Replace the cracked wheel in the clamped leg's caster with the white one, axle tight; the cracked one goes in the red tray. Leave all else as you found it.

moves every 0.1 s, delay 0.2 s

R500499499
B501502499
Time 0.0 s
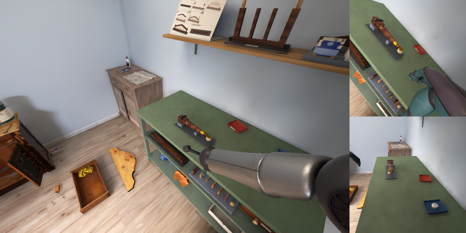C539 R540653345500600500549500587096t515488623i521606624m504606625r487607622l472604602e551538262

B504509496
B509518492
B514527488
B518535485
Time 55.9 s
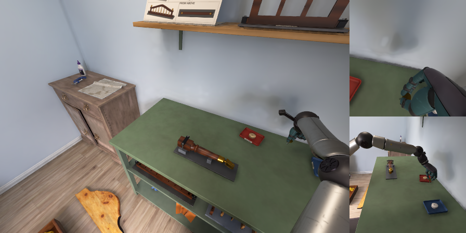C539 R658650389498600502583501555007t516533624i523550624m507561626r490543556l478542551e599579292

R454505538501487501500e490516519
R453507538501487501500e490519520
R455510537501487500500
R463515530501490500500
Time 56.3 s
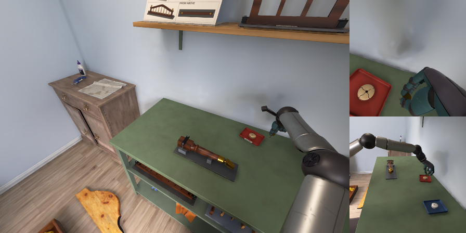C539 R643651402497600502574501567007t516533624i523550624m505561626r490543556l478542551e595584299

R472517522501493500500t499515495i500498499m500486493
R485512511
R494505504
Rt498512496i500500501m500487494
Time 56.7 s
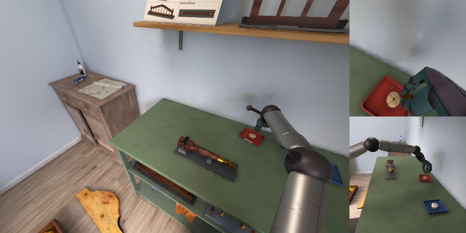C539 R630657412496600502566501575006t516533624i523550624m505560626r490543556l478542551e591590304

Rt497510497i500501501m500488495
hold
Ri500500499
hold
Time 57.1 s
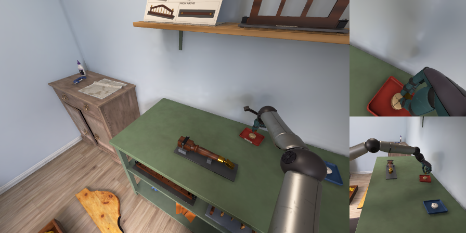C539 R629658413496600503566501575007t515533624i523550625m505561626r490543556l478542551e591591305

hold
R501499497
Rt499508497i499498499m501492496
Rt498506498i499499500m501493497
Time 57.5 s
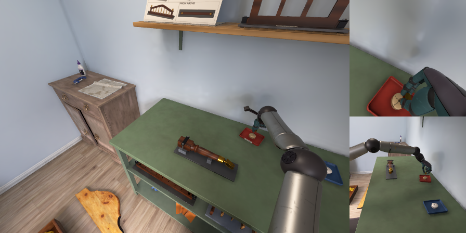C539 R630658413496600503566501575008t515533624i523550624m505560626r490543556l478542551e591591305

Rt498508498m500492496
R500499499t499510497m500491496
Rt500512496i500499499m499490495
R500500499
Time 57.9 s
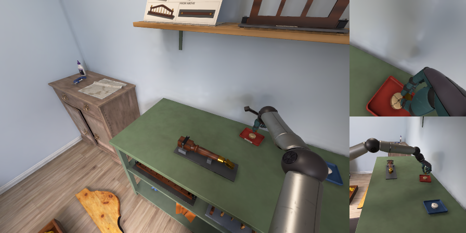C539 R630658413496600503566500575008t513532624i523549624m506561626r490543556l478542551e591590304

R500502498m499489495
R501504498t500511497i500499500
R501506498
R501506498
